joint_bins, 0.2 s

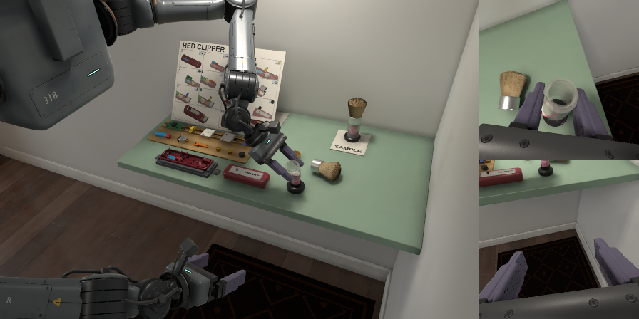R joints 41 51 -61 90 -41 17 -151, 517 -136 64, 21 82 -53, 98 -15 14, 94. L joints 88 42 -118 111 -37 -55 -65, 563 199 97, 73 5 -68, -28 -88 -37, 40. Torso joints 545. Camera 802 -512 732, -39 68 -62, 90 44 -8

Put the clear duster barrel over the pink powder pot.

128 128 128 129 128 128 128 255 126 154 116 137 193 135 124 97 127
